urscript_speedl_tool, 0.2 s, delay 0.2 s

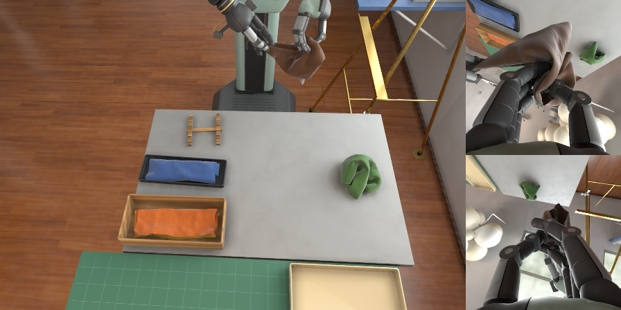R 70 690 829, 65 71 -27, 5 31 95, 0, tips 0 -4 144, 23 -8 143, 0 10 149, -23 -5 143. L 196 706 840, -21 79 -58, 96 29 5, 0, tips 0 7 143, 23 0 145, 0 -10 149, -23 0 145. Base. Camera 1870, -3 84 54, 100 4 0

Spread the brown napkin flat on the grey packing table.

speedl(in_tool([0.000, 0.000, 0.000, 0.00, 0.00, 0.00]), a=5) # right
rq_move(255) # right
set_thumb([0.000, 0.000, 0.000]) # right
set_index([0.000, 0.000, 0.000]) # right
set_middle([0.000, 0.000, 0.000]) # right
set_ring([0.000, 0.000, 0.000]) # right
speedl(in_tool([0.000, 0.000, 0.000, 0.00, 0.00, 0.00]), a=5) # left
rq_move(239) # left
set_thumb([0.000, 0.000, 0.000]) # left
set_index([0.000, 0.000, 0.000]) # left
set_middle([0.000, 0.000, 0.000]) # left
set_ring([0.000, 0.000, 0.000]) # left
set_base([0.000, 0.000, 0.00])
